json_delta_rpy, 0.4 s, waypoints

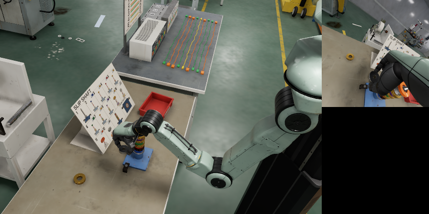R 475 -391 1001, -1 1 -100, 45 -89 -1, 21, tips 19 29 148, 20 83 149, 8 54 76, -14 52 68. Base. Camera 751 375 1967, -37 -65 -66, -90 43 8

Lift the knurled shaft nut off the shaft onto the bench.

{"arm": {"position": {"x": 39.4, "y": 27.7, "z": -116.4}, "rotation": {"roll": -0.1, "pitch": -0.2, "yaw": -2.1}, "grip": 0.05, "thumb": {"thumb_x": 1.2, "thumb_y": 14.5, "thumb_z": -3.0}, "index": {"index_x": 1.6, "index_y": -13.7, "index_z": -3.0}, "middle": {"middle_x": 0.0, "middle_y": -0.4, "middle_z": 0.2}, "ring": {"ring_x": 0.0, "ring_y": 0.1, "ring_z": 0.0}}, "base": {"forward": -0.2, "left": 0.0, "turn_left": 0.0}}
